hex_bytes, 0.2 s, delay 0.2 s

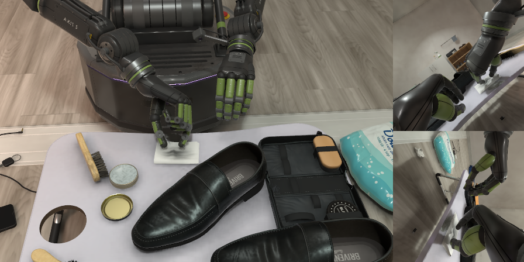R -49 603 632, 3 74 -67, 100 -3 1, 11, tips 15 29 124, 15 65 126, 7 44 74, -10 40 66, -21 39 60. L 58 580 694, -12 79 -60, 15 61 78, 6, tips 15 -37 125, 21 -57 125, 4 -57 125, -13 -58 122, -28 -60 110. Camera 883, 0 67 74, 100 0 0

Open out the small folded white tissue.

814803810800800800E20800800800800800800800800800800800800800800800800800800800800800EFD800800800800800800800800800800800800800800800
